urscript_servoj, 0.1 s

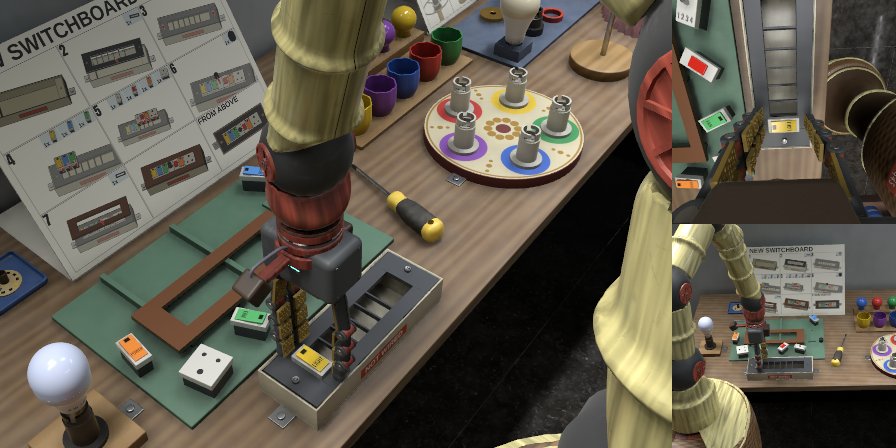R joints 17 7 46 108 0 19 67, 420 -120 844, 0 0 -100, -100 -9 0, 57. Torso joints 248. Camera 27 243 1533, 51 -52 -68, -72 -69 -1
servoj([0.3008, 0.1260, 0.8069, 1.8815, 0.0061, 0.3232, 1.1769])
rq_move(146)
set_torso([0.248])

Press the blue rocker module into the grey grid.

servoj([0.2998, 0.1268, 0.8070, 1.8810, 0.0058, 0.3232, 1.1782])
